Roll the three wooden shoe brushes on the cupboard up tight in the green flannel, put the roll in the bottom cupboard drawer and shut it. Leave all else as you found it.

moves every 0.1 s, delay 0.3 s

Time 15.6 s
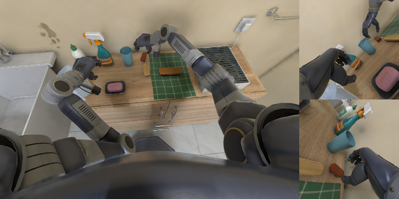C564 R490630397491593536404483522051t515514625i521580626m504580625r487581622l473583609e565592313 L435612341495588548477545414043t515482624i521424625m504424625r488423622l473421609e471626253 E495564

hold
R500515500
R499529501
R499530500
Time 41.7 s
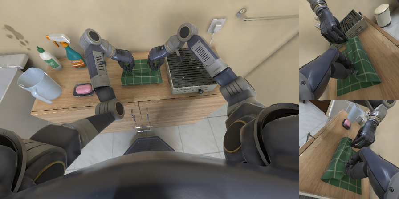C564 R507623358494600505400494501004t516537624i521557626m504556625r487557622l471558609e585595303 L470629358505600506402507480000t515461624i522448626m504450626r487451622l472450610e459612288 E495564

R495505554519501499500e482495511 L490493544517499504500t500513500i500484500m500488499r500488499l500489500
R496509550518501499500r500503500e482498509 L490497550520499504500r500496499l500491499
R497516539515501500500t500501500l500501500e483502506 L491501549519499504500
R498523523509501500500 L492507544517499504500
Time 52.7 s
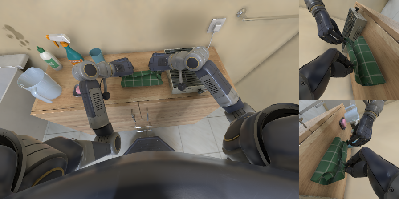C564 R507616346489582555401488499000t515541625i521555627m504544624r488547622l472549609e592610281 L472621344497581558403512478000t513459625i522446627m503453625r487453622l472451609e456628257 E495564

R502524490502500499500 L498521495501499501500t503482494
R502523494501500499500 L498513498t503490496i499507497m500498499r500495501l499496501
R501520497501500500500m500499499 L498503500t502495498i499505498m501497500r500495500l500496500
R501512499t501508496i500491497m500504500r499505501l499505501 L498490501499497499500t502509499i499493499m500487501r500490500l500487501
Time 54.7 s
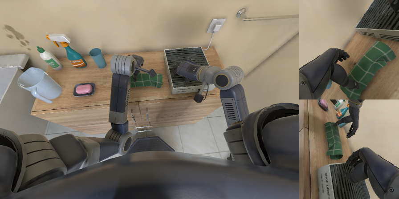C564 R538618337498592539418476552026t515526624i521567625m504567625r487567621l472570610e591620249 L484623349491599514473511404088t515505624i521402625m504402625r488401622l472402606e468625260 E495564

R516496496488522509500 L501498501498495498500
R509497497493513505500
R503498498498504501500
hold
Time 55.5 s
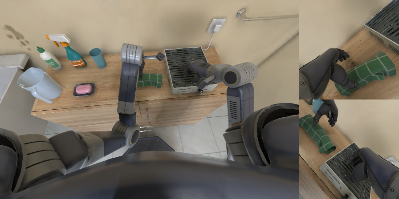C564 R549616334492598516457483589026t515526624i521567625m504567625r487567621l472570610e588621250 L488622352500600500504500400088t515505624i521402625m504402625r488401622l472402606e476619267 E495564

L499525496
L500525498
L500524499
L499523499
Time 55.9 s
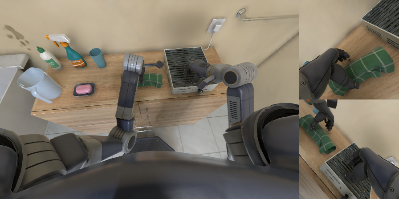C564 R549616334492598516457483589026t515526624i521567625m504567625r487567621l472570610e588621251 L488632350500600500503500400088t515505624i521402625m504402625r488401622l472402606e472623262 E495564

L499522499
L499513499
hold
L500500499
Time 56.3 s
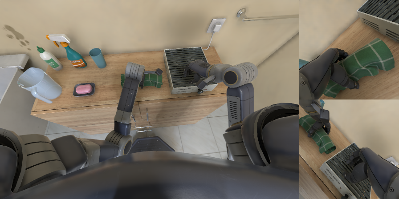C564 R549616334492598516457483589026t515526624i521567625m504567625r487567621l472570610e588621250 L488643350500600500503500400088t515505624i521402625m504402625r488401622l472402606e468626257 E495564

Lt500496500i500505500m500504500r500504500l500504502
Lt500488500i500513500m500512500r500512500l500511503
Lt500488500m500512500l500511503
Lt500489500i500512500m500512500r500512500l500510501
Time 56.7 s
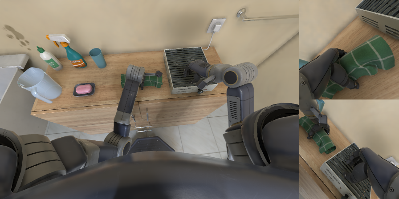C564 R549616334492598516457483589026t515526624i521567625m504567625r487567621l472570610e588621250 L488645350500600500503500400088t515505624i521402625m504402625r488401622l472402606e467626256 E495564

Lt500489500i500512500m500512500r500512500l500513500
L499499499t500489500i500512500m500512500r500512500l500512500
Lt500490500i500512500m500512500r500512500l500513500
Lt500490500i500511500m500512500r500512500l500506500
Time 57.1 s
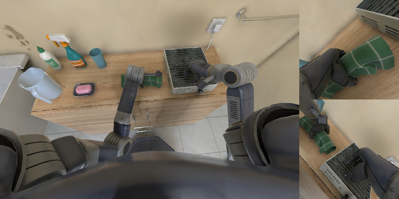C564 R549616334492598516457483589026t515526624i521567625m504567625r487567621l472570610e588621251 L488645350500600500503500400063t515493624i521415625m504414625r488413622l472414609e467626256 E495564

Lt500490500i500505500m500505500r500505500l500505500
Lt500501500i500507500m500506500r500505500
Lt500494499i500505499m500503499r500506499l500505500
Lt500487497i500509498m500506498r500507499
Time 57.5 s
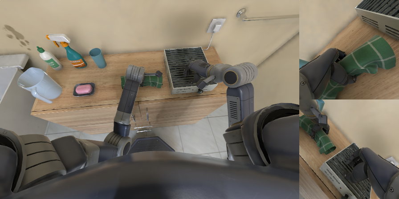C564 R549616334492598516457483589026t515526624i521567625m504567625r487567621l472570610e588621250 L488645350500600500503500400042t516485625i521427626m504428626r488429622l472429609e467626256 E495564

Lt500478496i500511497m500506498
Lt500478496
L499499499l501502500
hold
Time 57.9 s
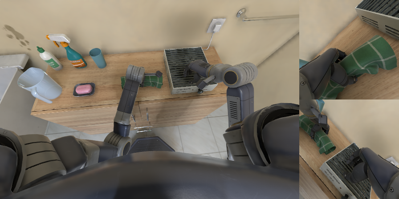C564 R549616334492598516457483589026t515526624i521567625m504567625r487567621l472570610e588621250 L488645350500600500503500400042t517487624i521429626m504431626r488433622l472432609e467626256 E495564

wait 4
L499498499
hold
hold
hold
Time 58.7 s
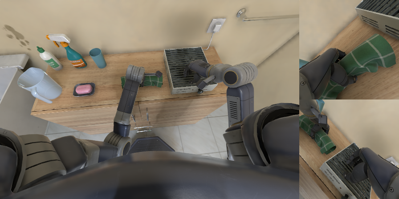C564 R549616334492598516457483589026t515526624i521567625m504567625r487567621l472570610e588621250 L488645350500600500503500400040t517485624i521429626m504431626r487433622l472432609e467626256 E495564

L499491499
L499482499500501500500e508497505
L497475496500504500500e508496505
L494473492500508500500e503498505
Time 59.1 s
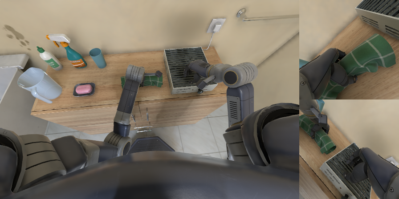C564 R549616334492598516457483589026t515526624i521567625m504567625r487567621l472570610e588621250 L488645350500600500503500400040t517485624i521429626m504431626r487433622l472432609e467626256 E495564

L490480488500513500500e496501501
L488490484500517499500e491504496
L485496481500520500500
L484497480500523500500
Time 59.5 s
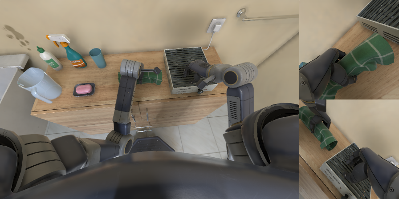C564 R549616334492598516457483589026t515526624i521567625m504567625r487567621l472570610e588621250 L486635348500600500494500400040t518485624i521429626m504431626r487433622l472432609e469625258 E495564

L483498479500524500500
L483498478500524500500
L483498478499524500500
L483498479499524500500
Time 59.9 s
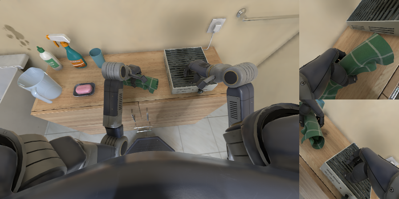C564 R549616334492598516457483589026t515526624i521567625m504567625r487567621l472570610e588621251 L480633340500600500463500407040t518485624i521429626m504431626r487433622l472432609e464627255 E495564

L484498479500524500500
L484498478500524500500
L483498478500523500500
L484498480499522500500
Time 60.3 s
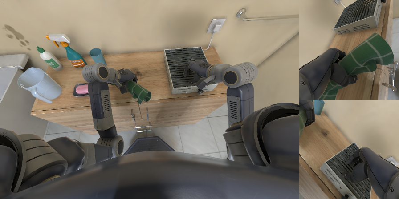C564 R549616334492598516457483589026t515526624i521567625m504567625r487567621l472570610e588621251 L473632331500600500432500427040t518486624i521429626m504431626r487432622l472433609e459628254 E495564

L488499484499518500500
L491498490500512500500
L493498492500509500500e482501502
L494498492500509500500e468503499
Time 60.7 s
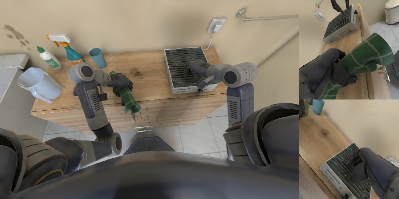C564 R549616334492598516457483589026t515526624i521567625m504567625r487567621l472570610e588621251 L467632323500600501413500451040t518486624i521429626m504431626r487432622l472433609e457628256 E495564

L493500490499509500500e467502498
L493499490499510500500e468500498
L493499490500510500500e468499498
L492499490500510500500e470498497
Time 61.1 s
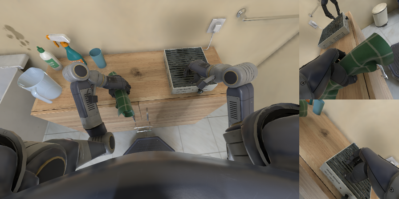C564 R549616334492598516457483589026t515526624i521567625m504567625r487567621l472570610e588621250 L463631318500600501405501469040t518486624i521429626m504431626r487432622l472433609e449629257 E495564

L492499490500511500500e471496498
L494499491500509500500e477496498
L496500495
L499499498499501500500
